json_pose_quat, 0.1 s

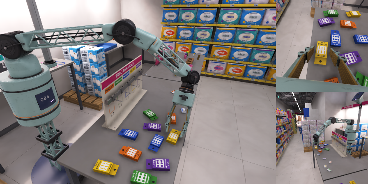R 978 169 896, -6 -58 -81, -100 10 1, 74. Base. Camera 1067 -562 1574, -36 79 -50, 91 41 -1
{"arm": {"position": [0.978, 0.169, 0.896], "rotation": [0.232, 0.640, -0.703, 0.205], "gripper": 0.074}, "base": [0.000, 0.000, 0.000]}

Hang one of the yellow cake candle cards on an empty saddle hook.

{"arm": {"position": [0.978, 0.169, 0.883], "rotation": [0.227, 0.642, -0.703, 0.207]}}
